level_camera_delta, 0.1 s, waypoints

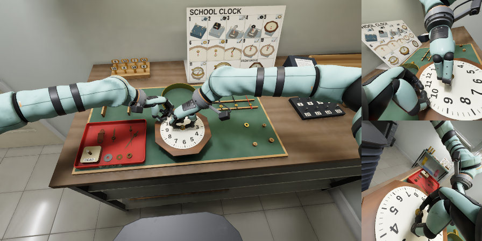R 8 450 291, -7 99 -10, -99 -8 -9, 8, tips 13 22 90, 15 49 92, 5 37 57. L -40 456 333, 39 87 -31, -64 1 -77, 0, tips 15 -31 90, 16 -48 91, 5 -37 62. Base. Head -5 46. Camera 520, 1 81 58, 100 -1 0

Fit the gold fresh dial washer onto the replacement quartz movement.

R500503500501500500497t500501499i500497499m500500499 L500501500500500500501t500500501i499500500m500500499 B500500500 E501500
